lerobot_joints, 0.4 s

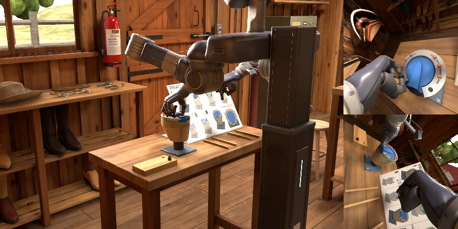R joints 89 46 -61 130 79 -89 -29, 369 -245 1018, 25 0 -97, 63 76 16, 0, tips 21 44 80, 17 48 125, 7 44 74, -10 40 66, -22 39 60. L joints 4 105 -107 104 79 -100 144, 407 40 966, 0 0 -100, -70 -72 0, 5, tips 18 -31 106, 18 -60 108, 6 -43 74, -10 -41 65, -22 -39 60. Torso joints 577. Base. Camera -748 1137 1394, 71 -66 -25, -69 -73 -1
{"right_j1.pos": 89.1, "right_j2.pos": 46.4, "right_j3.pos": -60.9, "right_j4.pos": 130.2, "right_j5.pos": 78.8, "right_j6.pos": -89.5, "right_j7.pos": -28.6, "right_grip.pos": 0, "right_thumb_x.pos": 21.2, "right_thumb_y.pos": 44.1, "right_thumb_z.pos": 80.2, "right_index_x.pos": 17.4, "right_index_y.pos": 47.9, "right_index_z.pos": 124.6, "right_middle_x.pos": 6.6, "right_middle_y.pos": 44.0, "right_middle_z.pos": 73.9, "right_ring_x.pos": -10.3, "right_ring_y.pos": 40.0, "right_ring_z.pos": 66.4, "right_little_x.pos": -22.4, "right_little_y.pos": 38.8, "right_little_z.pos": 59.5, "left_j1.pos": 3.7, "left_j2.pos": 105.0, "left_j3.pos": -107.2, "left_j4.pos": 104.5, "left_j5.pos": 79.1, "left_j6.pos": -99.9, "left_j7.pos": 144.4, "left_grip.pos": 5, "left_thumb_x.pos": 17.7, "left_thumb_y.pos": -31.4, "left_thumb_z.pos": 106.2, "left_index_x.pos": 18.2, "left_index_y.pos": -60.1, "left_index_z.pos": 107.6, "left_middle_x.pos": 6.1, "left_middle_y.pos": -43.2, "left_middle_z.pos": 74.1, "left_ring_x.pos": -9.8, "left_ring_y.pos": -40.6, "left_ring_z.pos": 65.5, "left_little_x.pos": -21.5, "left_little_y.pos": -38.8, "left_little_z.pos": 59.6, "t1.pos": 576.7, "forward.pos": 0.0, "left.pos": 0.0, "turn_left.pos": 0.0}

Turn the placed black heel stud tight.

{"right_j1.pos": 89.0, "right_j2.pos": 46.4, "right_j3.pos": -61.0, "right_j4.pos": 130.1, "right_j5.pos": 78.7, "right_j6.pos": -89.5, "right_j7.pos": -28.6, "right_grip.pos": 0, "right_thumb_x.pos": 21.1, "right_thumb_y.pos": 44.2, "right_thumb_z.pos": 80.2, "right_index_x.pos": 17.4, "right_index_y.pos": 47.8, "right_index_z.pos": 124.9, "right_middle_x.pos": 6.6, "right_middle_y.pos": 44.0, "right_middle_z.pos": 73.9, "right_ring_x.pos": -10.4, "right_ring_y.pos": 40.0, "right_ring_z.pos": 66.3, "right_little_x.pos": -22.2, "right_little_y.pos": 38.8, "right_little_z.pos": 59.3, "left_j1.pos": 18.9, "left_j2.pos": 107.9, "left_j3.pos": -107.0, "left_j4.pos": 119.6, "left_j5.pos": 60.8, "left_j6.pos": -77.5, "left_j7.pos": 112.4, "left_grip.pos": 0, "left_thumb_x.pos": 20.2, "left_thumb_y.pos": -52.9, "left_thumb_z.pos": 94.6, "left_index_x.pos": 22.5, "left_index_y.pos": -40.4, "left_index_z.pos": 95.7, "left_middle_x.pos": 6.2, "left_middle_y.pos": -43.2, "left_middle_z.pos": 68.7, "left_ring_x.pos": -9.8, "left_ring_y.pos": -40.7, "left_ring_z.pos": 60.3, "left_little_x.pos": -21.0, "left_little_y.pos": -39.6, "left_little_z.pos": 55.4, "t1.pos": 577.0, "forward.pos": 0.2, "left.pos": 0.1, "turn_left.pos": 0.0}
